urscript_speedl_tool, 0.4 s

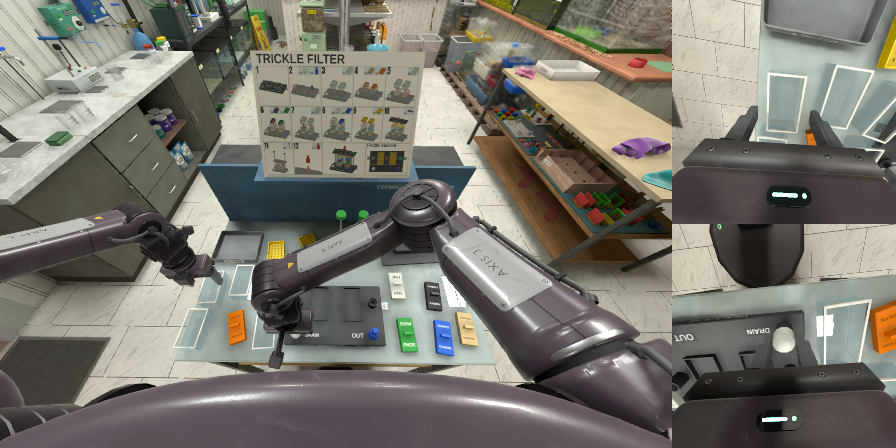R -111 669 145, 0 100 0, -100 0 1, 31. L -393 643 277, 1 100 0, 100 -1 6, 74. Base. Head 0 52. Camera 730, 0 79 61, 100 0 0

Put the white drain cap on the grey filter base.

speedl(in_tool([0.000, -0.002, 0.030, 0.00, 0.00, 0.00]), a=5) # right
rq_move(255) # right
speedl(in_tool([0.000, 0.000, 0.000, 0.00, 0.00, 0.00]), a=5) # left
rq_move(83) # left
set_base([0.000, 0.000, 0.000])
set_head([0.00, 0.00])
